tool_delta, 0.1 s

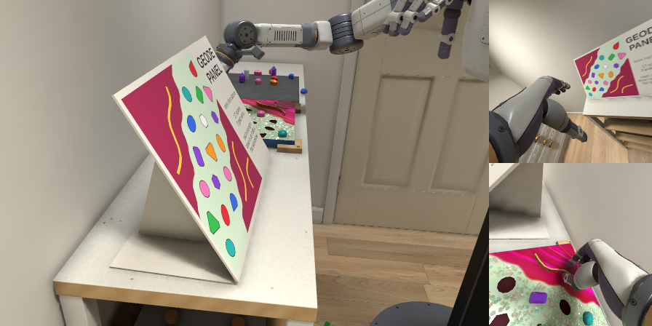R -94 357 976, -6 100 -6, -80 -9 -59, 5, tips 15 33 124, 15 61 125, 6 44 67, -10 40 60, -22 40 54. L 250 95 584, -32 94 -13, 86 34 37, 96, tips 15 12 123, 21 -106 124, 4 -106 125, -13 -107 122, -28 -104 102. Base. Camera 1257, 1 45 89, 100 -2 0

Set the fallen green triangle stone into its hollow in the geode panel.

R500496478500499502499t500500500i500499500m500500504r500500502l500499503 L500500500 B500500500
